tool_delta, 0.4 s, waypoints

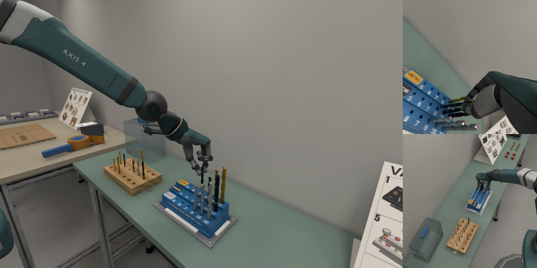R 9 286 505, 22 96 -16, 79 -8 61, 0, tips 16 37 124, 16 56 125, 6 44 65. Base. Camera 460, 1 33 94, 100 -2 0

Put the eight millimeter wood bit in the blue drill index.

R502496503500500500500t501505498i501495498m500500500 B500500500
